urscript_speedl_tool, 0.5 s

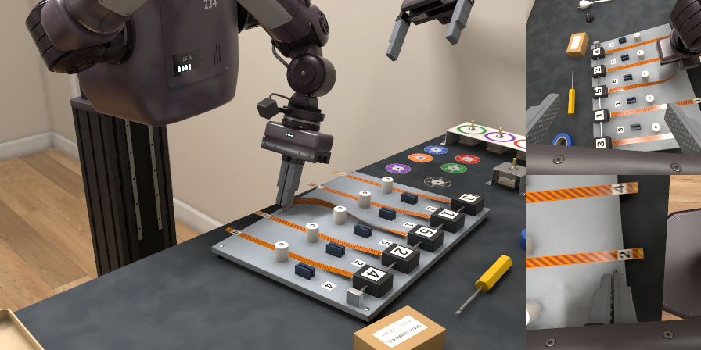R 25 442 929, -23 94 -25, -75 -1 66, 1. L 251 202 994, -39 65 -65, -60 36 71, 110. Camera 485, -1 39 92, 100 3 0

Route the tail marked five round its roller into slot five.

speedl(in_tool([0.005, -0.008, 0.002, 0.08, 0.02, -0.19]), a=5) # right
rq_move(255) # right
speedl(in_tool([0.000, 0.000, 0.000, 0.00, 0.00, 0.00]), a=5) # left
rq_move(0) # left
